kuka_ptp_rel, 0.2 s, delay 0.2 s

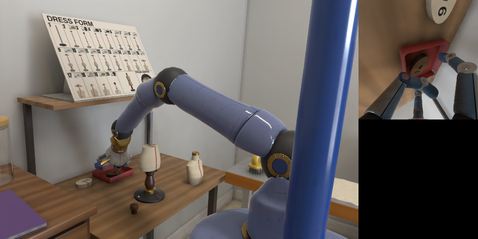R joints -12 65 -11 65 -10 20 32, 785 34 33, 54 -13 -83, 81 -19 56, 75, tips 0 27 100, 47 27 147, -47 27 147. Torso joints 464. Base. Camera -236 502 492, 78 -59 -21, -60 -80 4

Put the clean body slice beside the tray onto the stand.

PTP_REL {A1 -7.95, A2 -0.54, A3 -4.90, A4 2.03, A5 0.53, A6 -0.23, A7 6.59}
GRIP(75.5)
SET_thumb({thumb_x 0.0, thumb_y 0.2, thumb_z 1.2})
